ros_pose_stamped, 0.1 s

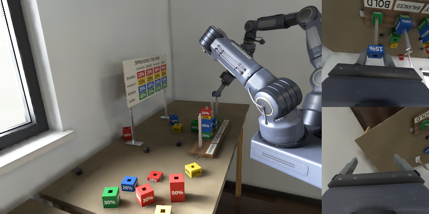R 578 -331 324, 17 2 -99, -11 99 0, 110. L 510 -12 198, 50 29 -82, -50 86 0, 44. Base. Camera -318 910 493, 80 -52 -29, -56 -83 -6
right_pose: {position: {x: 0.5781, y: -0.3305, z: 0.3243}, orientation: {x: -0.057, y: 0.995, z: 0.004, w: 0.086}}
right_gripper: {position: 0.1100}
left_pose: {position: {x: 0.5097, y: -0.0117, z: 0.1983}, orientation: {x: -0.248, y: 0.921, z: 0.080, w: 0.291}}
left_gripper: {position: 0.0440}
base: {forward: 0.0000, left: 0.0000, turn_left: 0.000}

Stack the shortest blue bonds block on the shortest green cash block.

right_pose: {position: {x: 0.5781, y: -0.3307, z: 0.3242}, orientation: {x: -0.057, y: 0.995, z: 0.003, w: 0.087}}
left_pose: {position: {x: 0.5100, y: -0.0114, z: 0.1925}, orientation: {x: -0.248, y: 0.921, z: 0.081, w: 0.291}}
left_gripper: {position: 0.0328}
